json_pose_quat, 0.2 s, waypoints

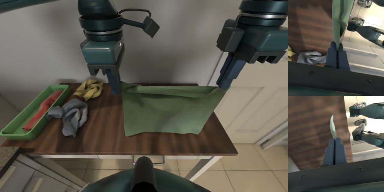R 340 -193 1126, -1 0 -100, -100 0 1, 2. L 339 69 1106, 1 0 -100, -100 0 -1, 2. Base. Head 0 42. Camera 113 0 1284, 74 0 -67, 0 -100 0
{"right": {"position": [0.340, -0.193, 1.126], "rotation": [0.004, 0.707, -0.707, -0.002], "gripper": 0.002}, "left": {"position": [0.339, 0.069, 1.106], "rotation": [0.004, -0.707, 0.707, -0.004], "gripper": 0.002}, "base": [0.000, 0.000, 0.000], "head": [0.000, 0.732]}

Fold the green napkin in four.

{"right": {"position": [0.333, -0.193, 1.117], "rotation": [0.004, 0.707, -0.707, -0.003], "gripper": 0.003}, "left": {"position": [0.333, 0.069, 1.083], "rotation": [0.003, -0.707, 0.707, -0.005], "gripper": 0.003}}
